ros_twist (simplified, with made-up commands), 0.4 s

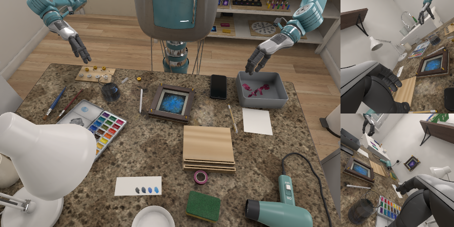R 477 -319 185, 22 26 -94, 61 72 34, 96, tips 15 -12 123, 24 102 125, 6 106 125. L 472 325 186, 22 -26 -94, -61 71 -34, 36, tips 14 -21 124, 21 -72 126, 4 -72 125. Base. Camera 1071 98 672, -60 -8 -80, -12 99 0

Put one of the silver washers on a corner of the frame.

right_twist: {linear: {x: -0.087, y: 0.021, z: -0.131}, angular: {x: -0.28, y: 0.30, z: -0.25}}
right_gripper: {position: 0.073}
right_thumb: {thumb_x: 0.001, thumb_y: 0.045, thumb_z: 0.003}
right_index: {index_x: -0.001, index_y: -0.034, index_z: 0.004}
right_middle: {middle_x: 0.000, middle_y: -0.036, middle_z: 0.000}
left_twist: {linear: {x: 0.000, y: 0.000, z: 0.000}, angular: {x: 0.00, y: 0.00, z: 0.00}}
left_gripper: {position: 0.036}
left_thumb: {thumb_x: 0.000, thumb_y: 0.000, thumb_z: 0.000}
left_index: {index_x: 0.000, index_y: 0.000, index_z: 0.000}
left_middle: {middle_x: 0.000, middle_y: 0.000, middle_z: 0.000}
cmd_vel: {linear: {x: 0.000, y: 0.000}, angular: {z: 0.000}}
